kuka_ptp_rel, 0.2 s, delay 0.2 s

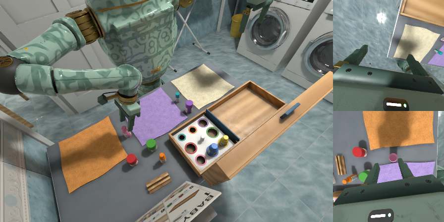R joints 112 50 -119 130 -139 112 -52, 388 -281 904, 5 -37 -93, -99 -10 -2, 52. L joints 5 133 1 118 151 -80 45, 386 386 1072, 0 0 -100, 0 -100 0, 110. Torso joints 284. Base. Camera 771 -288 1422, -52 27 -81, 56 83 -8

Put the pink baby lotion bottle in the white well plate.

R: PTP_REL {A1 -3.23, A2 0.26, A3 -1.32, A4 -1.08, A5 -2.50, A6 -2.66, A7 1.56}
R: GRIP(50.6)
